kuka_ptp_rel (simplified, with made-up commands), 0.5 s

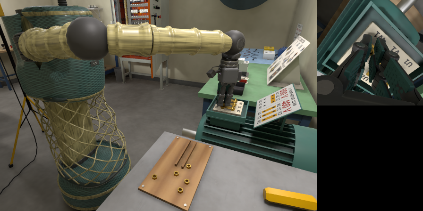R joints 97 19 79 70 99 85 -153, 903 -10 93, 0 -1 -100, -40 92 -1, 8. Torso joints 580. Base. Camera 978 -737 420, -42 79 -44, 89 45 -3

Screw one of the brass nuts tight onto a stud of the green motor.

PTP_REL {A1 0.30, A2 0.05, A3 -0.84, A4 0.25, A5 0.44, A6 -0.98, A7 15.78}
GRIP(0.3)
